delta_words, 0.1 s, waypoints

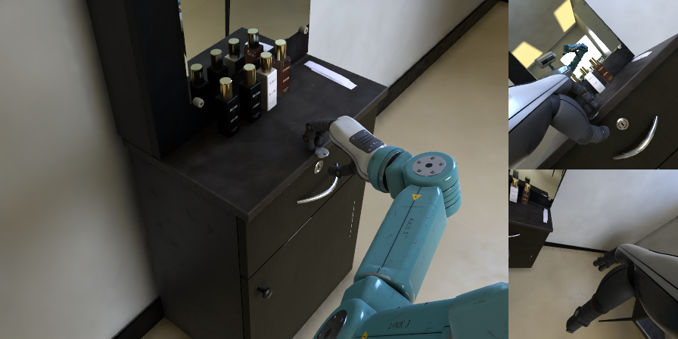R 476 357 583, 0 100 0, -10 0 100, 96, tips 15 -12 123, 21 106 124, 4 106 125. L 102 633 696, -39 80 46, 51 60 -61, 37, tips 15 -20 124, 21 -73 125, 4 -72 125. Camera 1186, -1 69 72, 100 2 0

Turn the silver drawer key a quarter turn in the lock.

R right 0 L left 1 up 1 away 1 tipaway 1 close 9t500494499i500505499m500503499
